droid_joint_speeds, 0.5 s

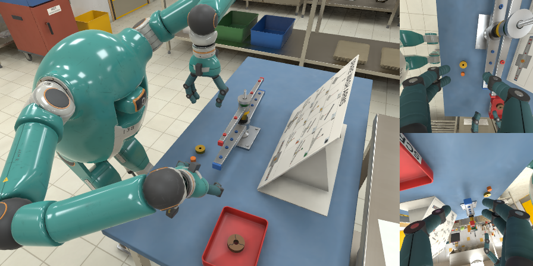R joints 72 76 -31 97 123 -79 -136, 504 -193 112, -5 72 -70, -99 8 15, 58, tips 0 -38 146, 12 37 146, -12 37 147. L joints 141 52 -84 106 -61 88 82, 414 28 189, 2 1 -100, 100 -2 1, 60, tips 0 39 146, 12 -38 146, -12 -37 146. Torso joints 396. Base. Camera 716 -601 663, -35 67 -66, 90 44 -4

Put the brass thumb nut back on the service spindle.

[0.00, 0.00, 0.00, 0.00, 0.00, 0.00, 0.00, 0.54, 0.000, 0.000, 0.000, 0.000, 0.000, 0.000, 0.000, 0.000, 0.000, -0.28, -0.28, -0.17, 0.13, -0.37, -0.35, 0.25, 0.53, 0.000, 0.000, 0.000, 0.000, 0.000, 0.000, 0.000, 0.000, 0.000, 0.000, 0.000, 0.000, 0.000]
